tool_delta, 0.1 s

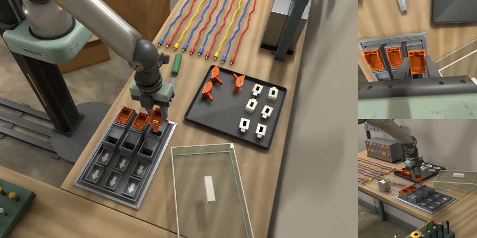R -50 716 520, 12 99 -4, 93 -13 -35, 35. Base. Camera 814, 1 82 57, 100 -2 0

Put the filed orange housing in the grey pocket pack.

R501499514499500500495
